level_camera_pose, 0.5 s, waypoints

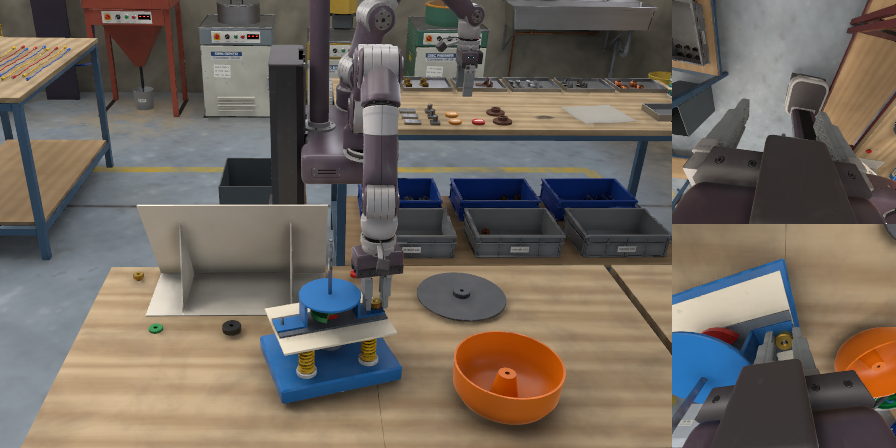R 93 773 1194, 0 100 0, 97 0 24, 25. L 408 581 2122, 0 100 0, 4 0 -100, 94. Base. Camera 914, 1 45 89, 100 -2 0
R523693549500600500597500524025 L602645781500600500504500400094 B500500500

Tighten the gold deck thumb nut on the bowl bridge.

R523693549500600500597500523035
